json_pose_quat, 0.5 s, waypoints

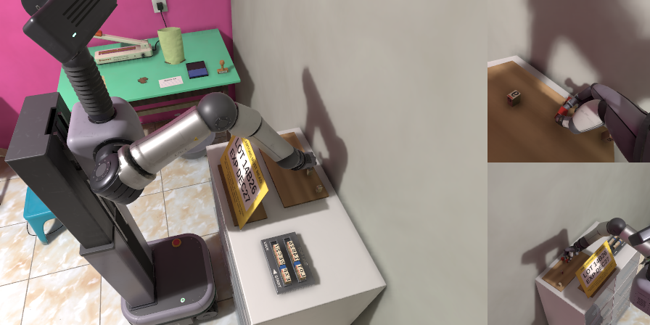R 606 -21 41, -3 37 -93, 100 8 0, 4, tips 13 27 104, 13 51 105, 5 37 58, -8 34 51. Base. Camera 264 -672 899, 14 63 -76, 97 -23 -2
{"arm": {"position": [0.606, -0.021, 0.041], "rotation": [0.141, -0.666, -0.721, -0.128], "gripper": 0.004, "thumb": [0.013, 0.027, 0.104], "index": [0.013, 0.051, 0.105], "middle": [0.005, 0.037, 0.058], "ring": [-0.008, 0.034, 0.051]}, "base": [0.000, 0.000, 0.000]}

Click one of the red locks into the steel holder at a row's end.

{"arm": {"position": [0.574, -0.086, 0.116], "rotation": [0.138, -0.670, -0.718, -0.129], "gripper": 0.000, "thumb": [0.014, 0.036, 0.101], "index": [0.014, 0.042, 0.102], "middle": [0.005, 0.037, 0.054], "ring": [-0.008, 0.034, 0.049]}}
